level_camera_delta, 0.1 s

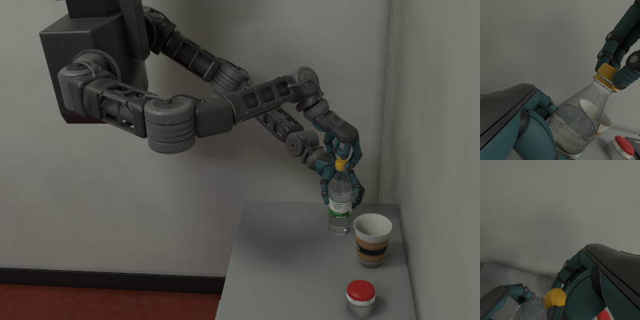R 201 698 1158, 0 100 -1, 88 0 -48, 22, tips 16 27 124, 24 65 126, 6 64 125, -10 43 56. L 200 816 1159, -12 42 -90, -99 1 14, 52, tips 16 -13 125, 21 -79 125, 4 -80 125, -12 -79 121. Camera 914, -4 50 86, 100 8 0

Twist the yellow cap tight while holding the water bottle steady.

R501499501500549500485t505539481i497477491m499479490r500499501 L500500500500500500485t501476496i500513498m500506499r500504499
